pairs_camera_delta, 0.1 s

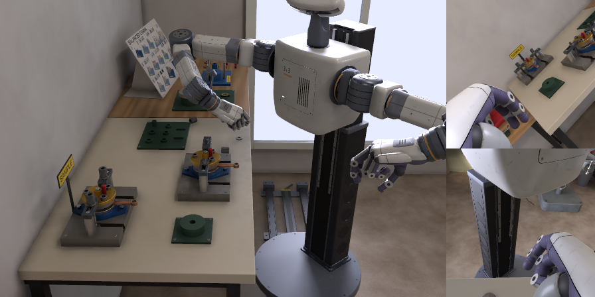R 49 -88 1734, 20 53 82, 92 17 -34, 24, tips 17 20 107, 17 74 108, 6 43 74, -10 40 66, -21 39 59. L 320 70 1029, -28 78 55, 90 42 -14, 38, tips 15 -20 124, 24 -73 125, 6 -73 125, -10 -40 66, -22 -39 59. Camera 842, -1 -88 -48

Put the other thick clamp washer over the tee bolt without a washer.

R: position x=+13 y=+12 z=+49 rotation rx=+3.3 ry=+0.6 rz=-1.2 grip=+1 thumb thumb_x=+0 thumb_y=-1 thumb_z=+0 index index_x=+0 index_y=+1 index_z=+0 middle middle_x=+0 middle_y=+0 middle_z=+0 ring ring_x=+0 ring_y=+0 ring_z=+0 little little_x=+0 little_y=+0 little_z=+0 | L: position x=+0 y=+0 z=+0 rotation rx=+0.0 ry=+0.1 rz=+0.0 grip=-1 thumb thumb_x=+0 thumb_y=+1 thumb_z=+0 middle middle_x=+0 middle_y=+0 middle_z=+0 ring ring_x=+0 ring_y=-1 ring_z=-1 little little_x=+0 little_y=+0 little_z=+0
